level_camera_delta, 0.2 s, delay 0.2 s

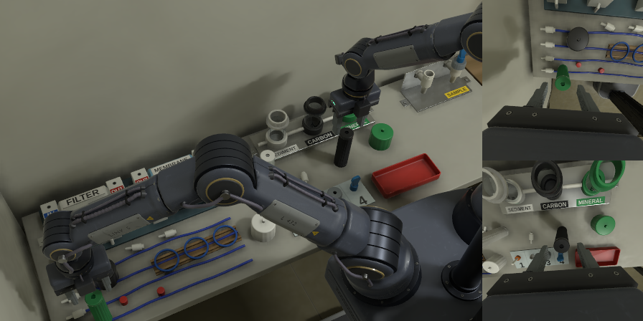R 257 1131 952, 0 100 0, 91 0 41, 58. L -309 1129 514, 0 100 0, 91 0 41, 58. Base. Camera 1281, 0 80 60, 100 0 0

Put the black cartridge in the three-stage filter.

R501500500 L498503500500500501500 B500500500
